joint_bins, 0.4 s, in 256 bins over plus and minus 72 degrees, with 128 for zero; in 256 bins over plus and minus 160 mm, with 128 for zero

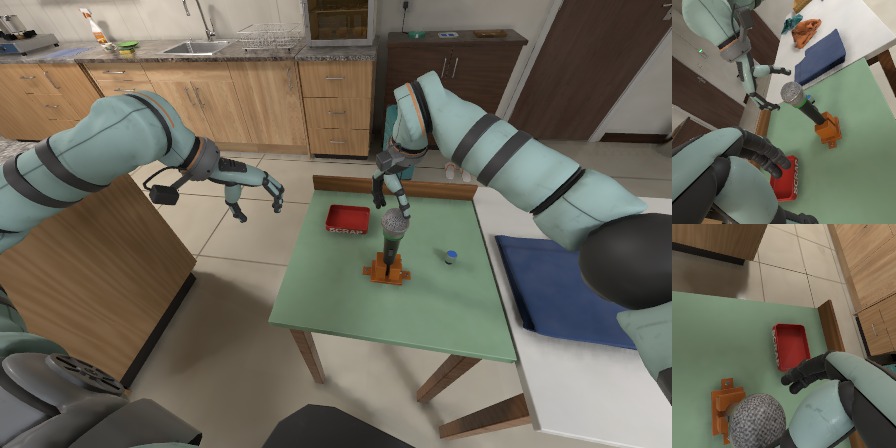R joints 95 12 -56 59 -141 109 157, 521 92 228, -25 -32 -91, 57 72 -41, 74, tips 13 -4 104, 18 82 105, 3 83 105. L joints 10 87 16 128 123 -82 23, 384 304 273, 0 0 -100, -73 68 0, 48, tips 12 -9 104, 18 -69 105, 4 -70 105. Torso joints 238. Base. Camera 141 36 583, 62 30 -73, 39 -92 -5

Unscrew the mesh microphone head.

121 131 127 137 123 127 142 193 128 135 128 128 122 128 128 121 128 128 128 128 128 128 128 128 153 128 128 128 128 128 128 128 128 128 128 128 128 128
